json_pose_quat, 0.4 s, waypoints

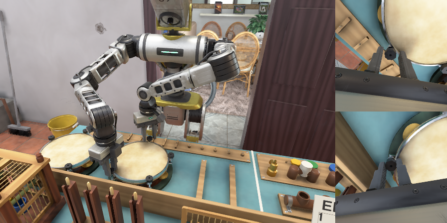R 534 -100 879, 0 0 -100, -98 22 0, 22. L 323 -34 880, 0 0 -100, 65 -76 0, 33. Base. Camera 998 214 1398, -85 -21 -48, -25 97 0
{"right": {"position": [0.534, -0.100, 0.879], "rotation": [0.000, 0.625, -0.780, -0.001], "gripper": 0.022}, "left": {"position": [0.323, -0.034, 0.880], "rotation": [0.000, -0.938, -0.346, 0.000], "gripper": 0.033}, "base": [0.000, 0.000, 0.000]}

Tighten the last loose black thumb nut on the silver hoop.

{"right": {"rotation": [0.000, 0.209, -0.978, -0.001], "gripper": 0.000}, "left": {"position": [0.322, -0.033, 0.880], "rotation": [0.000, -0.680, -0.733, 0.001]}}
